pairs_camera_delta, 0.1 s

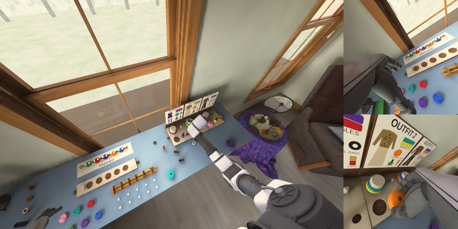R 208 80 906, 1 59 81, 44 -73 53, 44, tips 15 16 125, 23 75 125, 5 75 125, -12 43 56, -28 40 51. L -482 468 487, 0 59 81, 59 65 -47, 96, tips 15 12 123, 26 -105 124, 5 -106 125, -16 -106 122, -40 -102 103. Base. Camera 908, 0 -59 -81

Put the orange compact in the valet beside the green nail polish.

R: position x=-12 y=+27 z=+39 rotation rx=+0.0 ry=-1.9 rz=-1.7 grip=-15 thumb thumb_x=+1 thumb_y=+13 thumb_z=-2 index index_x=-1 index_y=-6 index_z=-1 middle middle_x=+0 middle_y=-7 middle_z=-1 ring ring_x=+0 ring_y=+0 ring_z=+0 little little_x=+0 little_y=+0 little_z=+0 | L: position x=+0 y=+0 z=+0 rotation rx=+0.1 ry=+0.1 rz=-0.1
